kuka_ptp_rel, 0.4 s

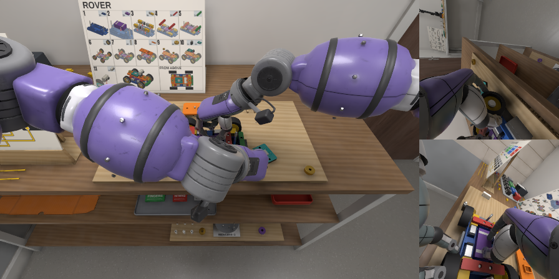R joints 115 37 -96 100 94 -44 -16, 503 -7 876, 1 1 -100, 25 97 2, 7, tips 15 32 123, 15 65 124, 7 44 75, -10 40 66. L joints 118 18 -111 125 28 -65 16, 439 -65 858, 70 18 -69, 0 97 26, 34, tips 18 -14 125, 16 -81 126, 7 -45 63, -10 -43 56. Torso joints 380. Base. Head 0 50. Camera 175 0 1255, 64 0 -76, 0 -100 0

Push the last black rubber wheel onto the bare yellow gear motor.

R: PTP_REL {A1 0.07, A2 0.06, A3 -0.04, A4 0.22, A5 -0.16, A6 0.03, A7 0.23}
R: GRIP(15.4)
R: SET_thumb({thumb_x -0.4, thumb_y -4.7, thumb_z 1.8})
R: SET_index({index_x 0.4, index_y 1.0, index_z 0.2})
L: PTP_REL {A1 -0.40, A2 -0.17, A3 0.06, A4 1.45, A5 -0.67, A6 -1.61, A7 0.80}
L: GRIP(19.0)
L: SET_thumb({thumb_x 1.3, thumb_y 0.1, thumb_z 0.1})
